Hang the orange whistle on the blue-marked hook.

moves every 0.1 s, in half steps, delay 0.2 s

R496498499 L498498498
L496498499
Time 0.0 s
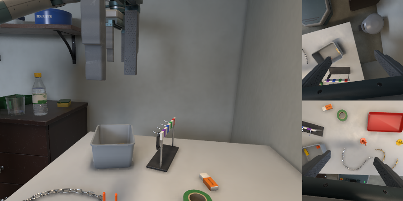C512 R485504330500600500479500402128e426456272 L466498442500600500522500598128e388427478

L490500503500496500500
L481504511500490500500
L470512520502484502500e485524520
L459518528502478502500e478538529
L450528533503472504500e471550538
L442536534502466502500e465562543
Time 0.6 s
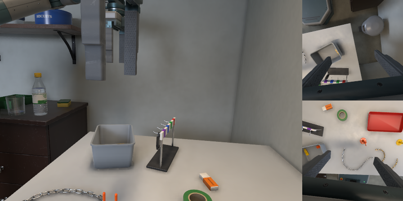C512 R485504330500600500479500402128e426456272 L462500445499600501514499599128e385430481

L437542530503464504500e466574545
L436550523502460502500e467584543
L439556514502460502500e473594540
L446558501502460500500e478602535
L452560490504462499500e490604528
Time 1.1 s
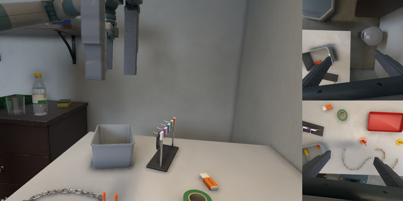C512 R485504330500600500479500402128e426456272 L450510451498600501487499599128e376447491

L461558479504462497500e499608520
L470554470503464496500e510602511
L477546461501468494500e517602506
L484538456501472492500e520594501
L490532455501476490500e524588495
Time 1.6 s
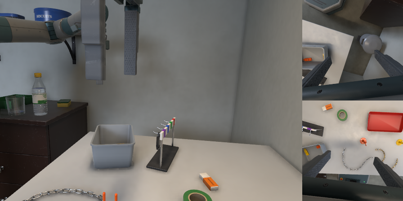C512 R485504330500600500479500402128e426456272 L444521448500600503463498593128e375466495

L494524458503480490500e525576493
L497518462501484492500e529566488
L500510468501488492500
L501506476499492494500
hold
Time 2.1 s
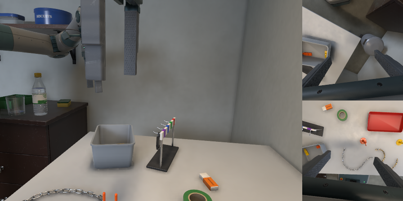C512 R485504330500600500479500402128e426456272 L443527439506600504448500585128e381484493

L497498494500498498500
hold
hold
hold
L498498498
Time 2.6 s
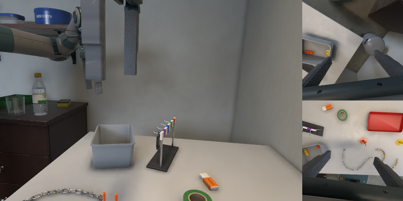C512 R485504330500600500479500402128e426456272 L443528437508600504446501584128e381486493

hold
R497496492 L499500494500496500460
R494490485 L506502487502492500460
R492484473 L517504474504484499460
R489476459e492474467 L529508460506476499460e579564455
R487470447e490468457 L538510449508468497460e585536456
R484464440 L541512442508462497460e583504457
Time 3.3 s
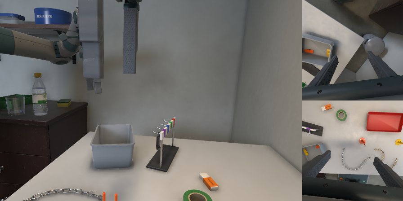C512 R484503328500600500479500402128e425455268 L445528435508600505441500581073e389495489

R481462436e485470449 L542512440509460495460e583490455
R481462436e483462450 L546512435509458495470e588484452
R483460434e481462450 L550514433509456495500e591480444
R484466442 L553516428509454495500e591480438
R486472453 L553518426507452495500e590482430
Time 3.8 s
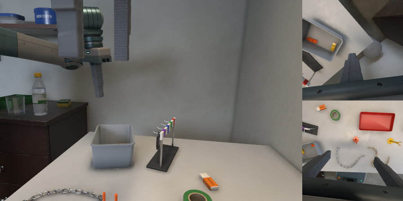C512 R482497317500600500479500402128e423448258 L453531424507599513423497564000e404495481

R490484471 L555518426509452495500e589480424
L553516426509452495500e583480424
L553516426509452495500e580482419
L553516426509452495500e576484415
L549522429509452495500e569484414
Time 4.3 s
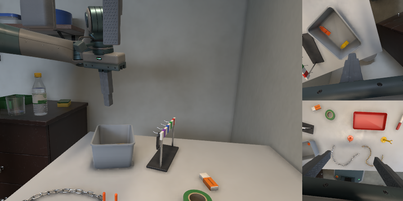C512 R480492308500600500479500402128e420444251 L465535409504597522406496534000e422490467

L546530433509452495500e560476421
L537546443509454495500e549476431
L530556454507456495500e541474440
L520554467507464495500e532482449
L513544478505472495500e521492463
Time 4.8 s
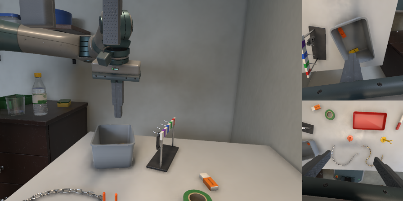C512 R480492308500600500479500402128e420444251 L476543394496595530400498496000e438485447

L506526487503484496500e513498476
L501512494500492498500e505500491
hold
hold
hold
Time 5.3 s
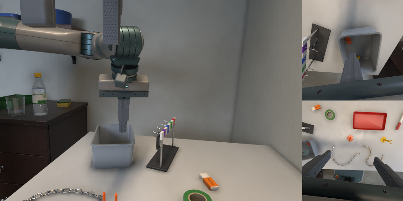C512 R480492308500600500479500402128e420444251 L479550391493595532402500480000e441483443

hold
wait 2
R496498497 L496496497
R494496497 L496494497
hold
hold
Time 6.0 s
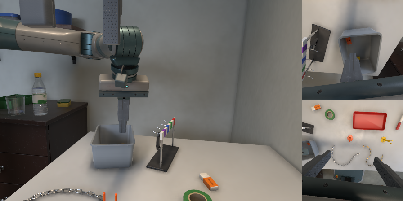C512 R480492308500600500479500402128e420444251 L478550391493595531402500480000e441483443

hold
L498502498
L499520496e505496491
L503542496e508500485
L507570493e508512483
L509588493
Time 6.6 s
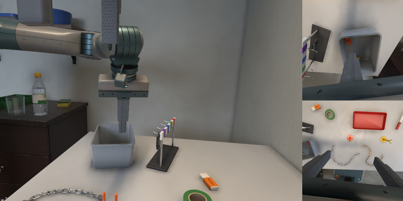C512 R480491308500600500479500402128e420444251 L478551390493595531402500480000e441483443

L507590493
L505578495502500498500
L501554496
L498532498
R496498497 L491514505500504498500
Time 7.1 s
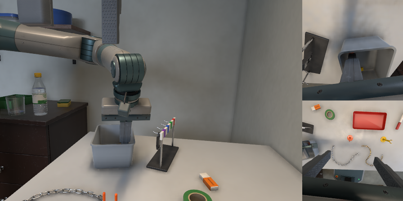C512 R480492308500600500479500402128e420444251 L480569389493594532402500480000e442489439

L483504512500508500500
L473504522500514500500
L465504529500518502500
L466504531500518502500
L469502526500516502500
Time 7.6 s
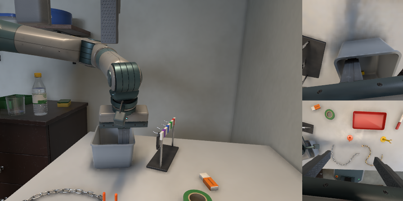C512 R480491308500600500479500402128e420444251 L479571390495594532401501483000e441490441

L478498517
L487492508502504502500
L498488498510490501500
L505484491518480502532e528494452
L505488489516480502500e529494448
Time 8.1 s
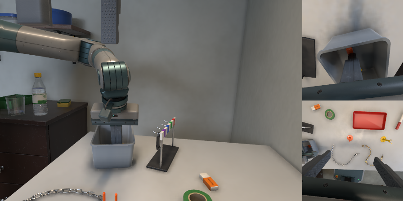C512 R480492308500600500479500402128e420444251 L474571395498594533400500493000e438490447

L503492494e520494465
Le508500485
L498496500502500500500
hold
hold
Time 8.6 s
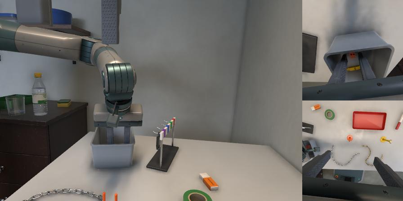C512 R480492308500600500479500402128e420444251 L475569394493591540401500483032e441489441

hold
L498504498500498500500
L498510500500496500500
L498516500
L498516498500496500500
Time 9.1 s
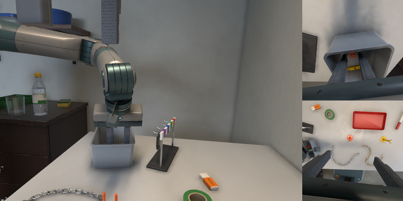C512 R480492308500600500479500402128e420444251 L475569394493591540401500483032e441489440

L498510498
hold
L498500498
L498498498500500500468
hold
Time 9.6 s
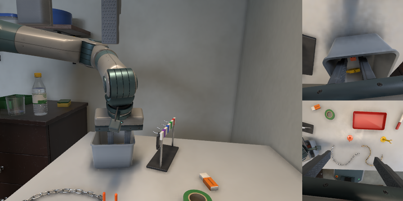C512 R480492308500600500479500402128e420444251 L475572394492591540402500481032e441491440

hold
hold
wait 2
L498484500500502498500
L498466500500508498500
L498438500500520500500
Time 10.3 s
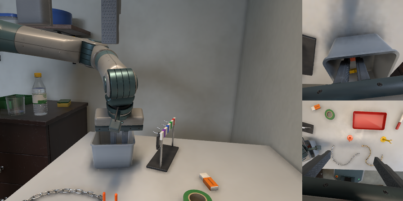C512 R480492308500600500479500402128e420444251 L475572394492591540402500481016e441490440

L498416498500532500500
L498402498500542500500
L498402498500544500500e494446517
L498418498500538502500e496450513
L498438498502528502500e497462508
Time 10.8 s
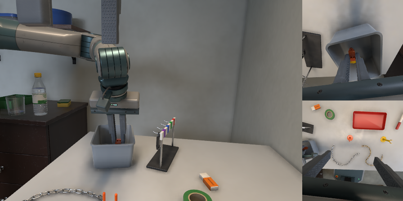C512 R480492308500600500479500402128e420444251 L475556394502592540400501503016e440482444

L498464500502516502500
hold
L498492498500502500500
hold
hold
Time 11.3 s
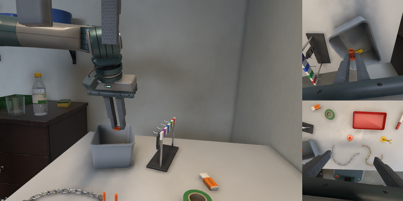C512 R480492308500600500479500402128e420444251 L475549394506591540401500516016e440477445

hold
Re503504506 L498498498502542518500e503474494
L498498498507584535500
L498496498509616551500e503468494
L498498498509626555500
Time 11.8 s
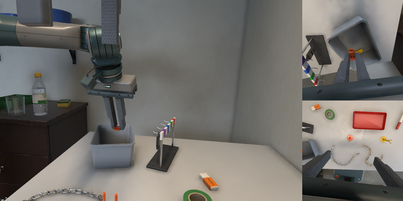C512 R480492308500600500479500402128e420444251 L475549394507591540406492535016e440474445

L498498500510628557500
L498498500510628557500e503486494
L498496500510628557500
L498496498509628555500
L497498496509630555500
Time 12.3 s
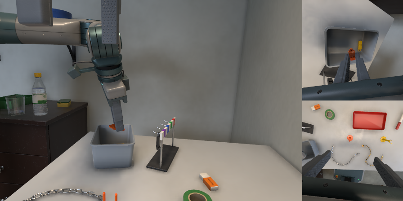C512 R480491308500600500479500402128e420444251 L475549394506591540470464588016e440472445

L498498498509630555500e501488496
L498498498510630557500
L498496498510628557500
L496496499510628557500
L496498499509630555500e503488492
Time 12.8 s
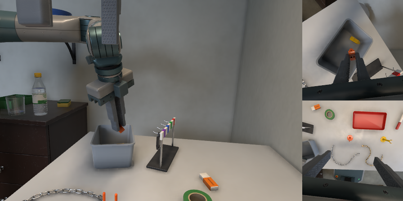C512 R480492308500600500479500402128e420444251 L475549394506592540573469561016e440468444

L498498498509630555500
L498498498509630555500
L498496498510630557500
L498498500509624553500e501492496
L502498500507592537500
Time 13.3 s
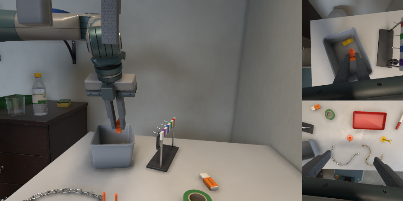C512 R480492308500600500479500402128e420444251 L475549394506591540596505473016e440466443

L506496501504558516500
L513496504500538498500
L519496508497536490500
L524496511496540486500
L528496510496544486500
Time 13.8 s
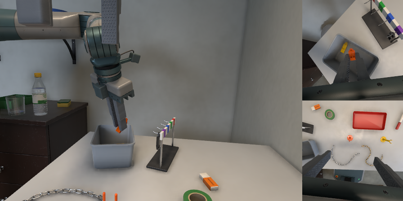C512 R480492308500600500479500402128e420444251 L477549395514591538571518431016e439465446

L529496508496546484500
L529496508496546484500
L529494508496546484500
L527494508496546484500
L527494507494546485500
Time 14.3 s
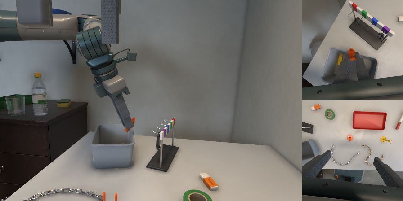C512 R480492308500600500479500402128e420444251 L483548397532590529549511413016e434465453

L527494507494546485500
L527494507494546485500
L525494507496546484500
L525496505496546482500
L525496503496546482500
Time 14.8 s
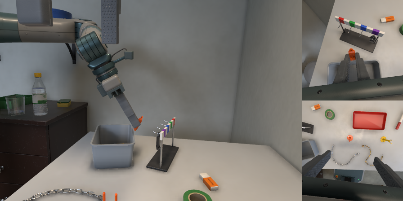C512 R480492308500600500479500402128e420444251 L490548399550586510515503401016e423468467

L526504499494546485500
L526510495494546485500
L525520491496546484500
L522526487496542484500
L519524487496534488500
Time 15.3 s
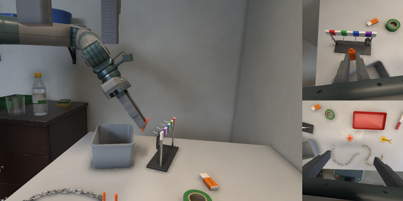C512 R480492308500600500479500402128e420444251 L496549399559580489482500402016e413473476

L513516488497524490500
L505508491
hold
hold
hold
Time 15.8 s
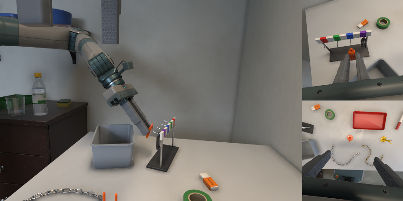C512 R480492308500600500479500402128e420444251 L499553397561576478466500406016e411475478

L504498497
L507500495
L513500492
L517502492
L517502492
L515502492
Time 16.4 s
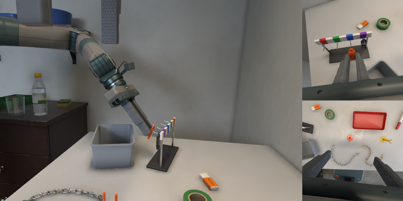C512 R480492308500600500479500402128e420444251 L501554396561576478466500406016e412475477

L511504492
L511504494
L513502494
L515500492
L513498492
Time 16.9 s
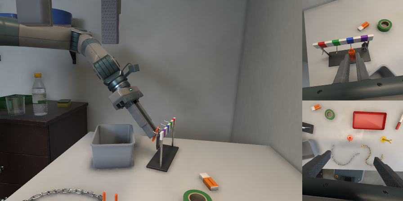C512 R480492308500600500479500402128e420444251 L504555395561576478466500406016e415476475

L511498494
L508498497
hold
hold
hold
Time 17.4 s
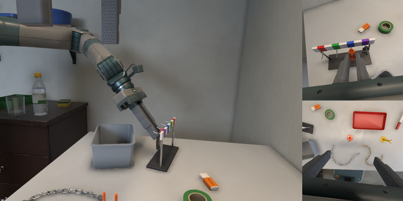C512 R480492308500600500479500402128e420444251 L507555394561576478466500406016e417476473

L498496498500500502515
hold
hold
hold
L496496499
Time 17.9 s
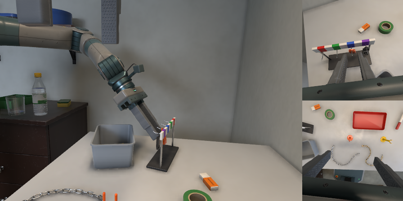C512 R480492308500600500479500402128e420444251 L507555394561576478466500406031e417475473

L492492501
L484482502
L473464508
L461446511
L454428516
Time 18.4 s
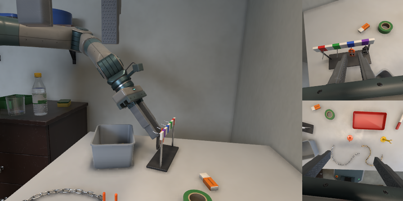C512 R480492308500600500479500402128e420444251 L506554394561576478466500406031e416475473

L448414517
L448406517e456470530
L449404515
L459420511
L469442508
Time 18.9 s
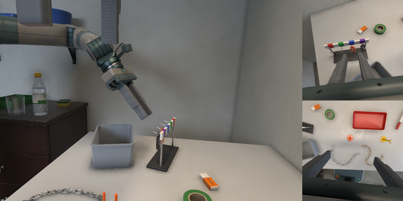C512 R480491308500600500479500402128e420444250 L495536398561576478466500406031e405470481

L480468505
hold
hold
hold
hold
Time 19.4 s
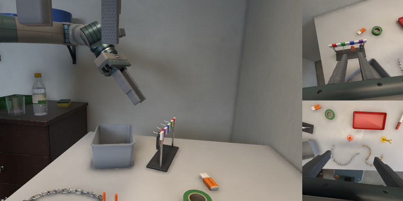C512 R480492308500600500479500402128e420444250 L492529400560576478466500406031e402468484

hold
hold
hold
hold
hold
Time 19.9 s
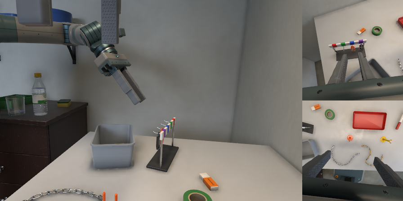C512 R480492308500600500479500402128e420444250 L491529400561576478466500406031e402468484

hold
hold
hold
hold
hold
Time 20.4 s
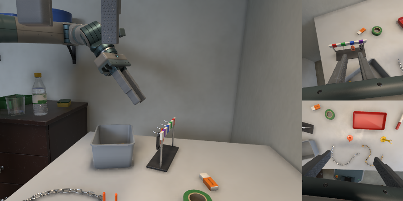C512 R480492308500600500479500402128e420444250 L492529400561576478466500406031e402468484

done
